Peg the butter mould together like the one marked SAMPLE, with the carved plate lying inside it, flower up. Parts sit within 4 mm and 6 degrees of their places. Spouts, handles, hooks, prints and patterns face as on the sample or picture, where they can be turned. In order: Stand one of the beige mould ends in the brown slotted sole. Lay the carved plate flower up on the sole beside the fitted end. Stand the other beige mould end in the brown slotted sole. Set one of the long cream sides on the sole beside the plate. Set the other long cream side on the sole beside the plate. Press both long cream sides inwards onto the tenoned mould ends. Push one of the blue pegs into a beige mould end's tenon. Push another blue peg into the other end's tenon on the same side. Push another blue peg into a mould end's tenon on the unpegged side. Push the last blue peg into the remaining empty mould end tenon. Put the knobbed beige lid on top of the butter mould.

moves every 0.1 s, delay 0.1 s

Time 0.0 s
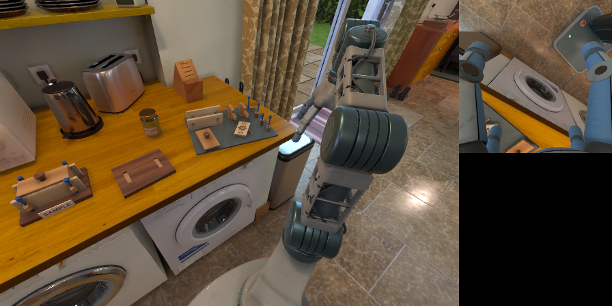C543 R570598373500600500409500458160t500407658i593500658m500593658r407500658e550554307 E475543

hold
B504500496
B514500484
B528499468
R500501502 B541498454
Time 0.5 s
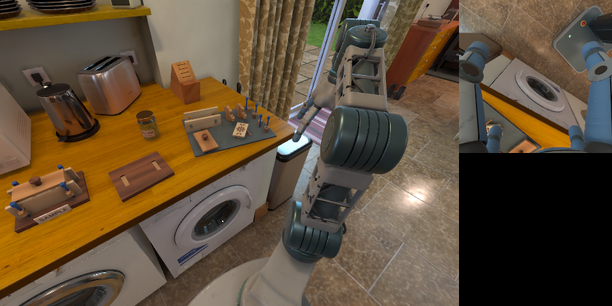C543 R570598373500600500409500458160t500407658i593500658m500593658r407500658e550554307 E475543

B551497444
B557497438
R501500501 B560496435
B560496435
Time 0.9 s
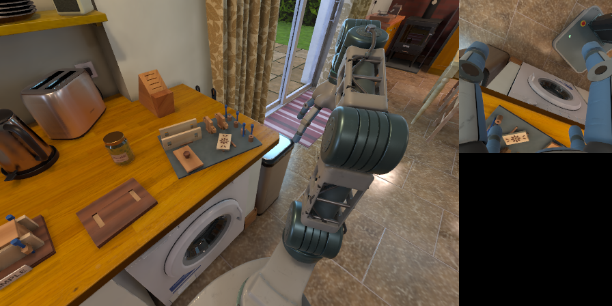C543 R571598373500600500409500458160t500407658i593500658m500593658r407500658e550554305 E475543

B556497440
B548498449
B538498459
B526499472
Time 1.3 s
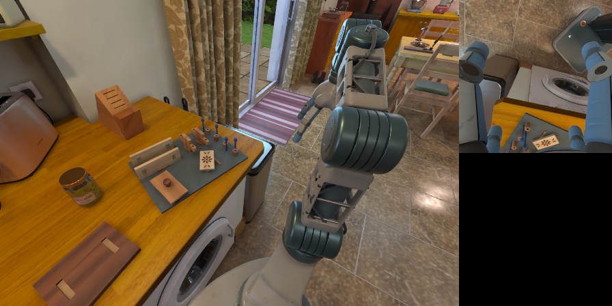C543 R571598373500600500409500458160t500407658i593500658m500593658r407500658e550554305 E475543

R500500499 B512499488
R498499499
R499499498
hold
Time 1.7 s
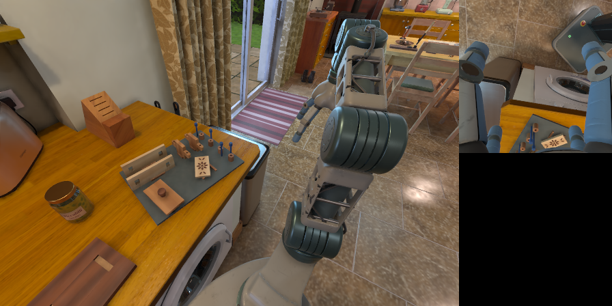C543 R570598373500600500409500458160t500407658i593500658m500593658r407500658e550554308 E475543

hold
hold
hold
B500500500 E505500
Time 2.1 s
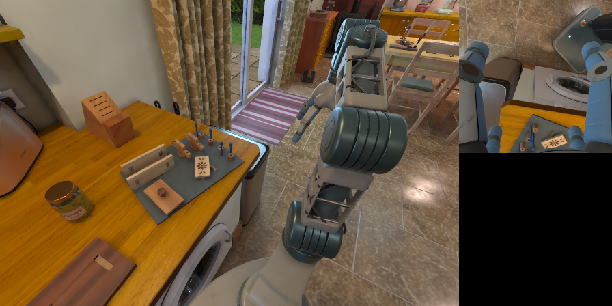C543 R570598373500600500409500458160t500407658i593500658m500593658r407500658e550554308 E475543

E525501
E557502
E590503
E615504
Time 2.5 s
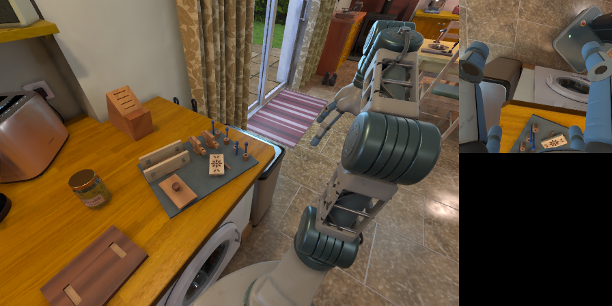C544 R590598362500600500404500471160t500407658i593500658m500593658r407500658e561554299 E483544

E624504
E618504
E595503
E560502
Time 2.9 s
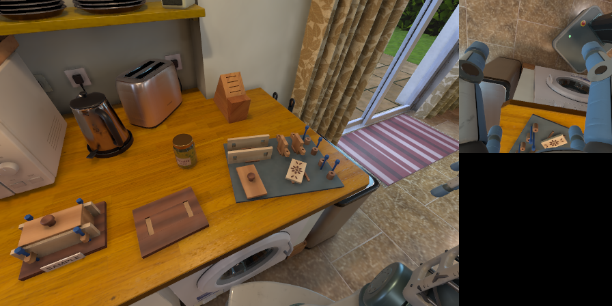C545 R645597299500600500402500522160t500407658i593500658m500593658r407500658e589553259 E512545

hold
hold
hold
hold
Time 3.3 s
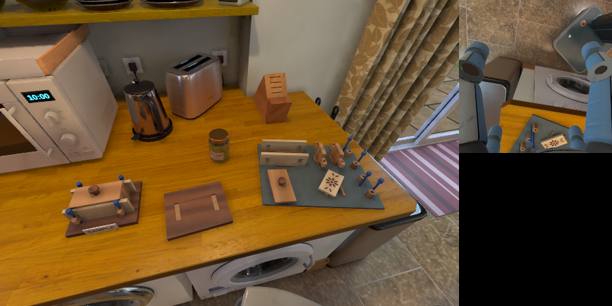C545 R655597276500600500407500536160t500407658i593500658m500593658r407500658e593553245 E521545

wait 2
R499500501t500504500i496500500m500496500r504500500
R497501505t500512500i488500500m500488500r512500500
R492505515500501500500
R486508525500503500500t500511500i489500500m500489500r511500500
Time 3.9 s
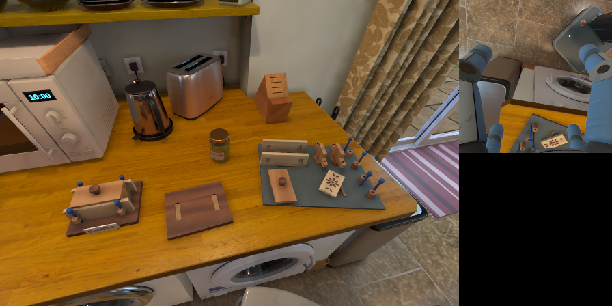C545 R654598277500600500407500536152t500415658i586500658m500586658r414500658e592553245 E521545

R483509531500503500500t500511499i490500499m500490499r510500499
R482509532500503500500t500511500i489500500m500489500r511500500
R482510533500504500500t500511500i489500500m500489500r511500500
R481510534500504500500t500512500i489500500m500489500r511500500
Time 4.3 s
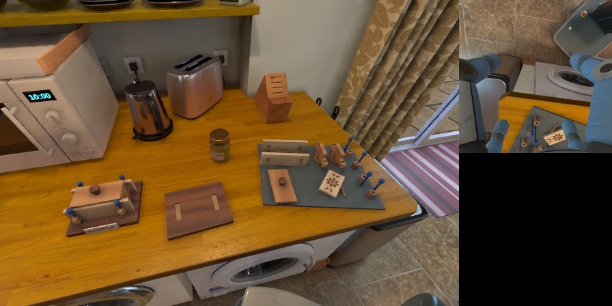C545 R647602290500600500409500541126t500428657i573500658m500573658r427500658e590553249 E521545

R481510535500504500500t500512500i489500500m500489500r511500500
R481510534500503500500t500512500i489500500m500489500r511500500
R481510534501504500500t500512500i489500500m500489500r511500500
R480511534501504500500t500512500i489500500m500489500r511500500
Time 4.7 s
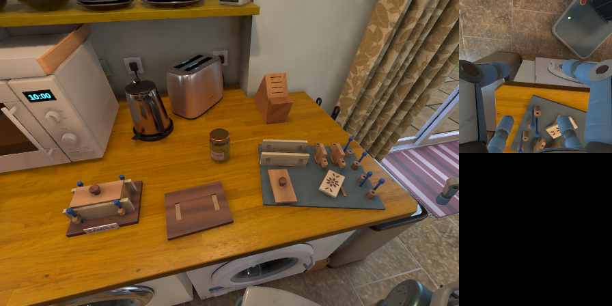C545 R639606304500600500411500546099t500443658i561500658m500561658r439500658e588553254 E521545

R480511535500504500500t500512500i488500500m500488500r512500500
R481510535500504500500t500512500i488500500m500488500r512500500
R482510535500504500500t500512500i488500500m500488500r512500500
R481510534500504500500t500511500i487500500m500487500r513500500
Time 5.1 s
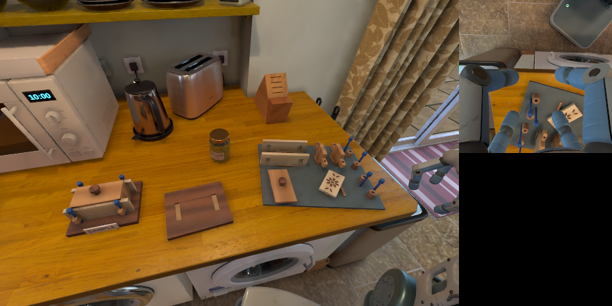C545 R631611319500600500414500551071t500458658i548500658m500548658r452500658e587553261 E521545

R481510534500504500500t500506500i487500500m500487500r513500500
R481510534501504500500t500503499i495500499m500495499r505500499
R481510534501504500500t500511496i485500495m500485495r515500495
R481510534501504500500t500504499i494500498m500494498r506500498
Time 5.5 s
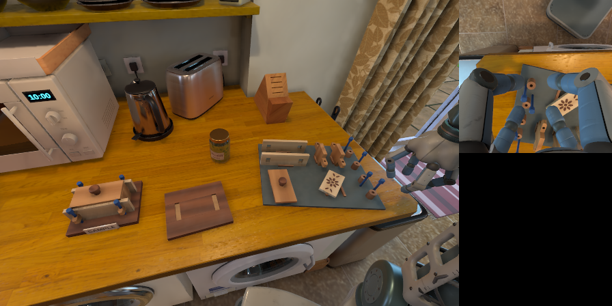C545 R623615333500600500418500557051t500466657i536500658m500536658r464500658e586554270 E521545

R481510535500504500500t500507498i487500496m500487496r513500496
R481510535500504500500t500494502i504500502m500504502r496500502
R481510534500504500500t500495502
R481511534501504500500
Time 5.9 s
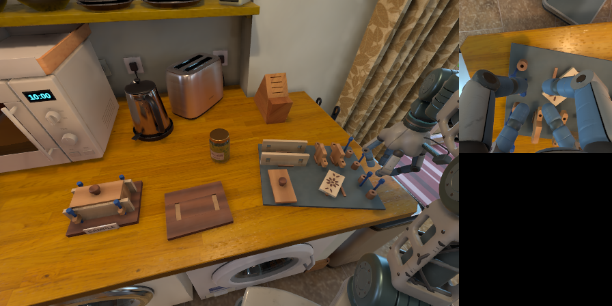C545 R615619348500600499421500562039t500470656i528500655m500528655r472500655e585555281 E521545

R481511534501504500500
R481511534501504500500
R482511534500504500500
R481511534500504500500
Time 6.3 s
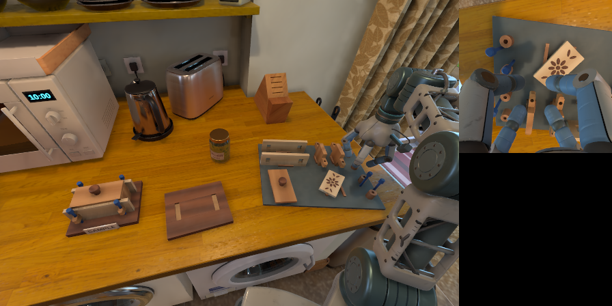C545 R607624362500600500425500566047t500467658i533500657m500533657r467500657e584558293 E521545

R481511534500504500500
R481511534501504500500
R482511533501504500500
R483511531501503500500
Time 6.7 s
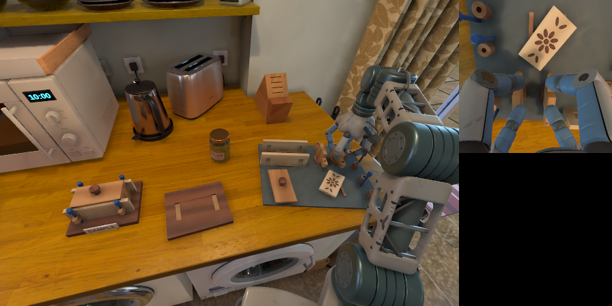C545 R599629377500600499429500571047t500467658i533500657m500533657r467500657e581563306 E521545

R485510527501503500500
R487510523
R491508517500502500500
R494506512
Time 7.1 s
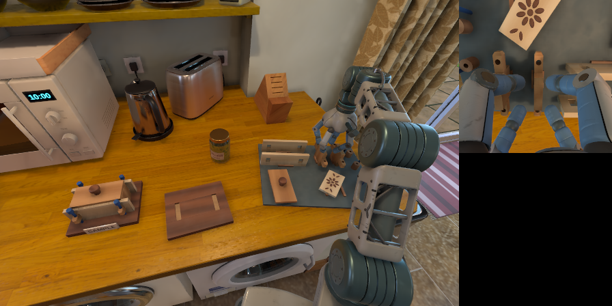C545 R593633388500600499432500574047t500467658i533500657m500533657r467500657e578570318 E521545

R497503506
hold
hold
hold
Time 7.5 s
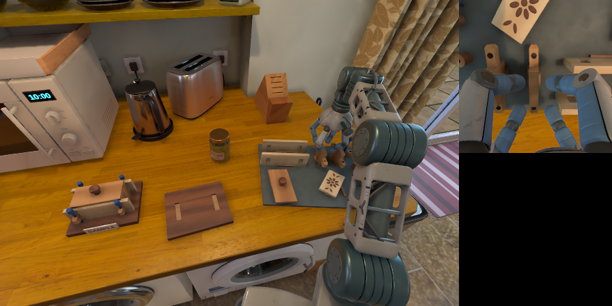C545 R592634390500600500433500574047t500467658i533500657m500533657r467500657e577571320 E521545

R500500500
R501503499t500505500i496500500m500496500r504500500
R502508498
R502513498t500505500m500496500r504500500
R501515499t500505500i496500500m500496500r504500500
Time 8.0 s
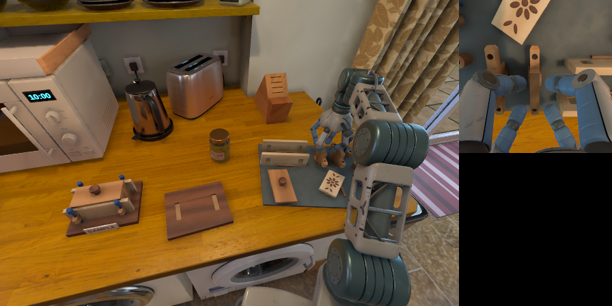C545 R592636390500600500433500574041t500470658i531500657m500531657r469500657e577571319 E521545

R499512499t500505500i496500500m500496500r504500500
Rt500505500m500496501r504500501
R500501500t500505499i496500500m500496500r504500500
Rt500505500i496500500m500495500r505500500
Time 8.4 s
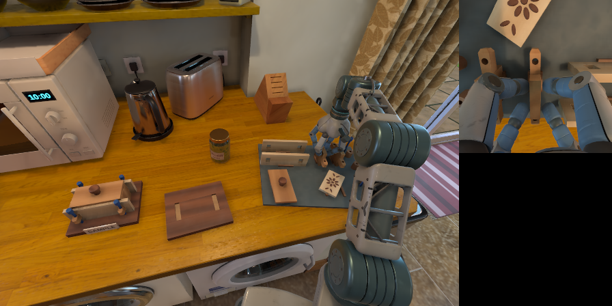C545 R592640389500600500433500574031t500476658i526500657m500526657r474500657e578571319 E521545

Rt500505500i496500500m500495500r505500500
Rt500499500i496500500m500495500r505500500
Ri501500500m500500499r505500500
R500500500t500506497i493500497m500492496r507500497
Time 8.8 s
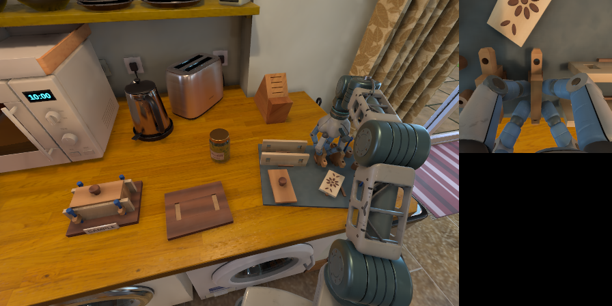C545 R592640389500600500433500574025t500479658i524500658m500523658r478500658e578571319 E521545

R500497500t500517493i480500490m500479489r520500489
R500491500t500524487i467500480m500467480r532500479
R498480499t500524486i465500477m500464476r534500476
R495468497i466500478m500465477r533500477
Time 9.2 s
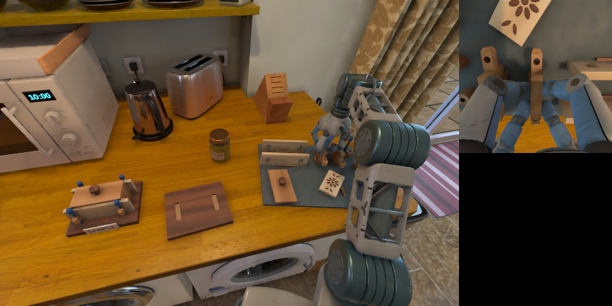C545 R592638389500600500433500574019t500482656i521500657m500520657r482500656e578571319 E521545

R488462494t500522487r532500478
R480463491500499500500
R470469487500498500500
R459476483500497500500
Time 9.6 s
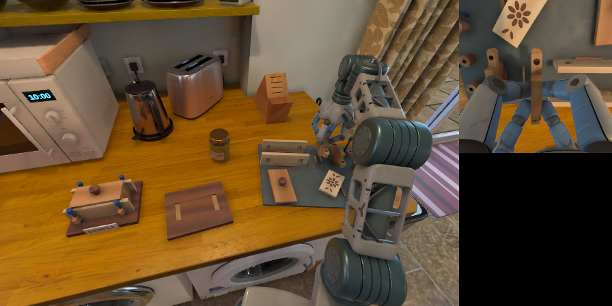C545 R584621386500600500431500573018t500483656i521500656m500520657r482500656e573566315 E521545

R453484479500497500500e472481477
R450490478500497500500e472482476
R448496477499497500500e477486476
R448500477499496500500
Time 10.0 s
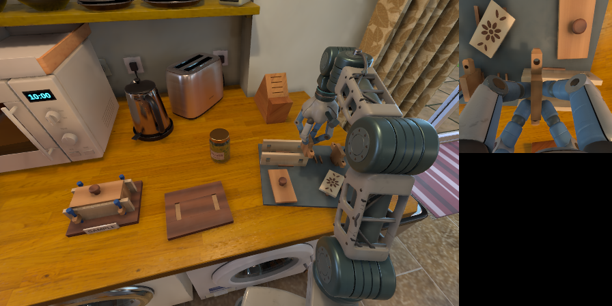C545 R566617378500600501429500570018t500483656i521500656m500520657r482500656e564560307 E521545

R449504477499496500500
R448505478500496500500
R448506478500496500500
R448506477500496501500
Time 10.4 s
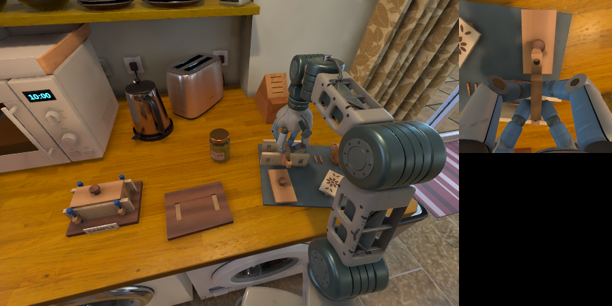C545 R542619367501600501424500565018t500483656i521500656m500520657r482500656e555555296 E521545

R448507477499496501500
R449507477499496501500
R449506478500496500500
R448506478500496500500i467501478r532501479
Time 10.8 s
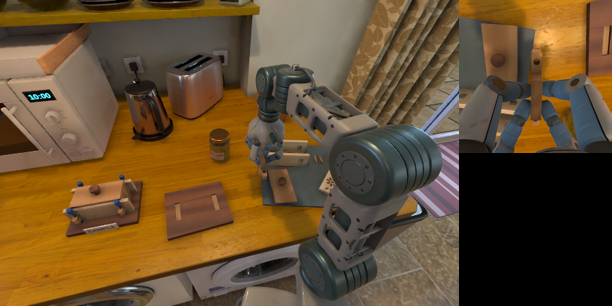C545 R523622359500600500421500562018t500483656i521500656m500520657r482500656e550554292 E521545

R448506477499496500500
R449507477499496501500
R449507478500496501500i467501478r531501479
R449507477500496501500
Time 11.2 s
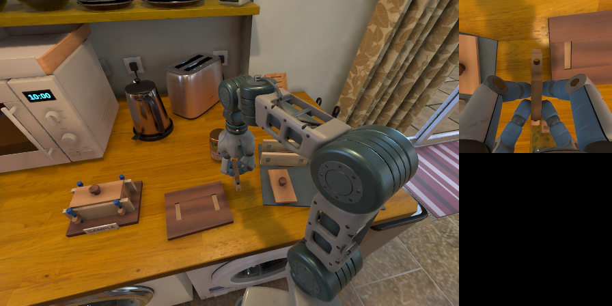C545 R501624349500600500418500557018t500483656i521500656m500520657r482500656e542554290 E521545

R448507477500497500500i467501478r531501479
R449507478500497500500i467501478r531501479
R449508478500496500500i467501478r531501479
R449509477500496501500i467501478r531501479
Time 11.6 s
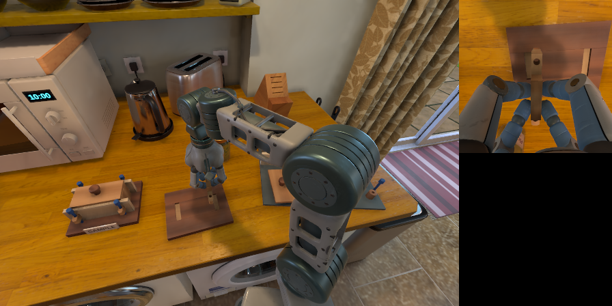C545 R479628340501600500415500553018t500483656i521500656m500520657r482500656e532555290 E521545

R451510478500497501500i467501478r531502479
R455511480500497501500i467502479r531502480
R465511485i467502479m499465477r531502480
R479511491i467502479m499465477r531502480
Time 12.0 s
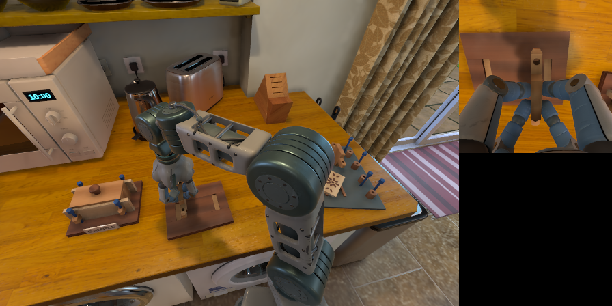C545 R459632331500600500413500549018t500483656i521500656m500520657r482500656e520556291 E521545

R490508496i467502479m499465477r531502480
Ri467502479m499465477r531502480
R500501500500499500500i467502479m499465477r531502480
R501500500i467502478m499465477r531502480
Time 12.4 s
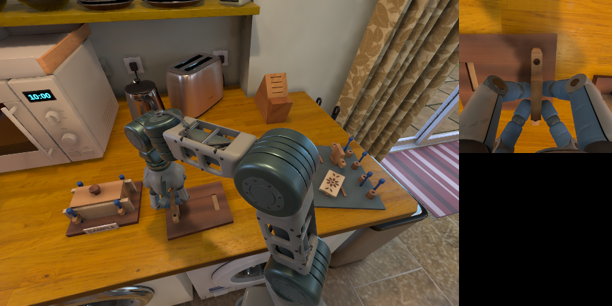C545 R455635329500600500413500548018t500483656i521500656m500520657r482500656e515557291 E521545

Ri467502478m499465477r531502480
Ri467502479m499465477r531502480
R501501498503499501500i467502479m499465477r531502480
R501503497505498502500i467502479m499465477r531502480
R502506497i467502478m499465476r531502480
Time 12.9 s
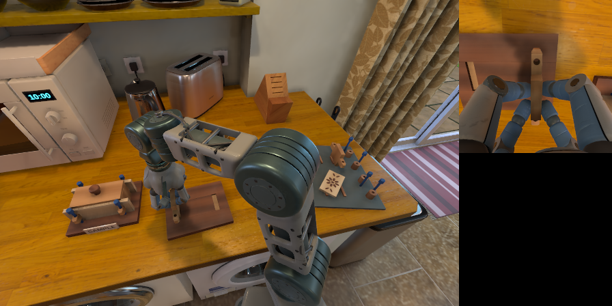C545 R455635329500600501412499548018t500483656i521500656m500520657r482500656e516557290 E521545

R501509499i467502478m499465476r531502480
R500508501i467502478m499465476r531502480
R500504499i467502478m499465476r531502480
R501501497i467502478m499465476r531502480
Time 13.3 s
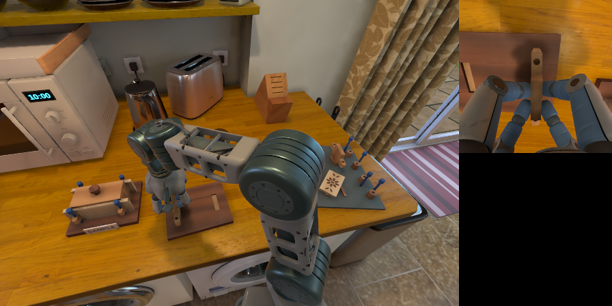C545 R455638329498600504412497547018t500483656i521500656m500520657r482500656e517557289 E521545

R501501496i467502478m499465476r531502480
R501502499498500499500i467502478m499465476r531502480
R500503502496500498500i467502478m499465476r531503480
R500508503i467503478m499465476r530503480
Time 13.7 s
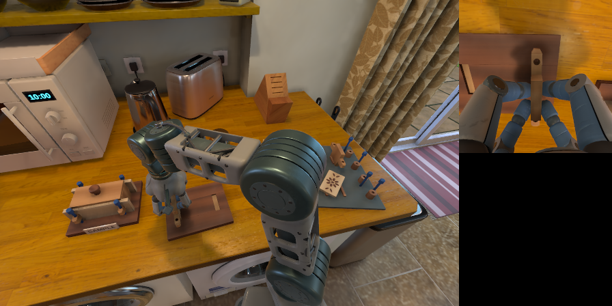C545 R455639328498600504412497547018t500483656i521500656m500520656r482500656e516557290 E521545

R500513502497500499500i467503478m499465476r530503480
R501514502i467503479m499466477r530503481
R501514502m500466478r532500478
R501514501
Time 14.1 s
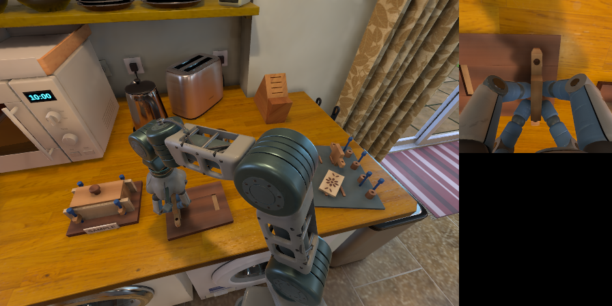C545 R455640329499600501411499547018t500483656i521500656m500520656r482500656e514558292 E521545

R501512501
R501508501
R501503501
hold
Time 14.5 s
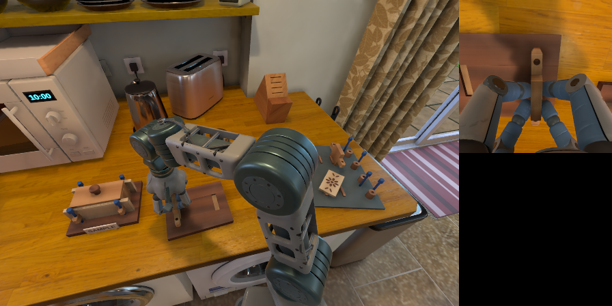C545 R455641329499600500411499547018t500483656i521500656m500520656r482500656e515558292 E521545

R501503500
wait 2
R501501500t500512494i482500491m500482491r517500491
R500500500t500501500i501500500m500501500r501500500
Rt500498500i502500500m500502500r498500500
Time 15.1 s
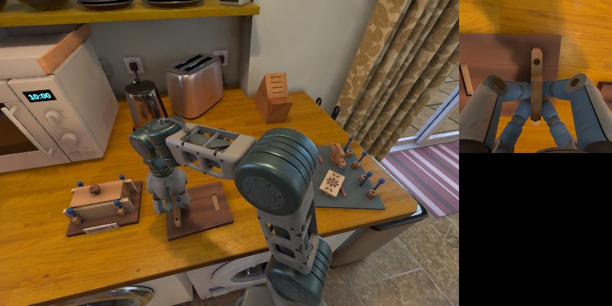C545 R455640329500600500412500547019t500482656i521500656m500520657r481500656e515557292 E521545

Rt500496500i504500500m500504500r496500500
Rt500488500i510500500m500510500r489500500
R500499500t500473500i526500500m500525500r474500500
R500493500t500468500i537500499m500536499r462500499
R501486500t500465500i535500500m500535500r463500500
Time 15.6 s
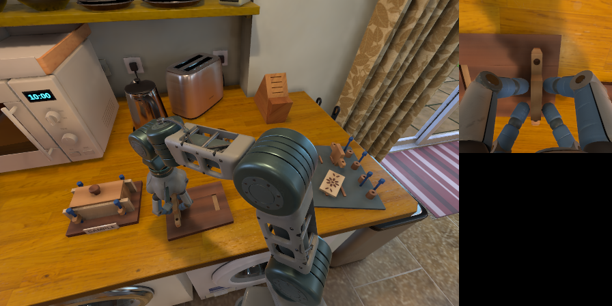C545 R455640329500600500412500547043t500469657i532500657m500531657r470500657e515558292 E521545

R505482501500499500500i522500500m500523500r476500500
R511481503t500488500i510500500
R525484506500498500500
R539488508500496500500m500501500
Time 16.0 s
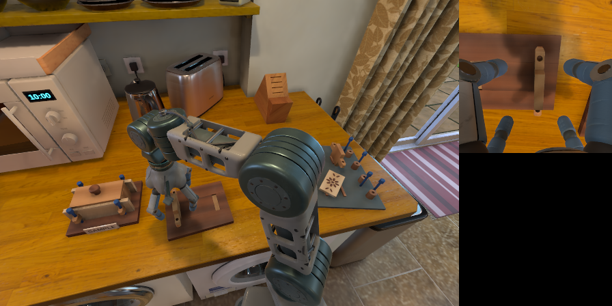C545 R457633329500600500411500546110t500435657i565500657m500564657r436500657e517557291 E521545

R550493510500494500500
R554497511500494500500
R555500512500493499500
R556502512499493499500
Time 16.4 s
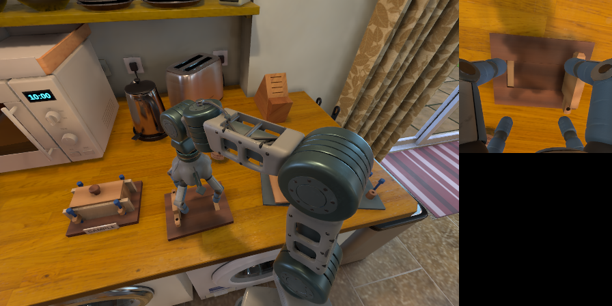C545 R476630333499600500408499539111t500435657i566500657m500565657r435500657e532554288 E521545

R557503512499493499500
R557504512500493500500
R556504512500493500500
R555504512500493499500
